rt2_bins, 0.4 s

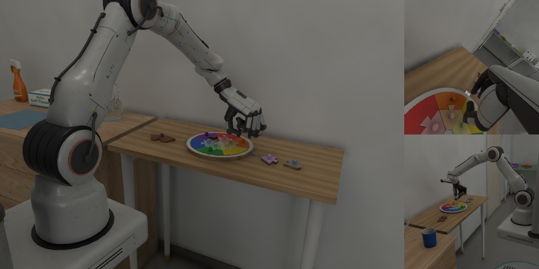R 703 -111 56, 0 -1 -100, 20 -98 1, 10, tips 24 44 154, 25 90 157, 9 61 105, -14 58 93, -30 56 83. Base. Camera -297 -545 469, 80 49 -35, 53 -85 2

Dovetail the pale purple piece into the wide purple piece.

0 113 58 123 129 130 158 237 128 128 128 128 128 128 128 128 128 128 128 128 128 127 129 128 128 128
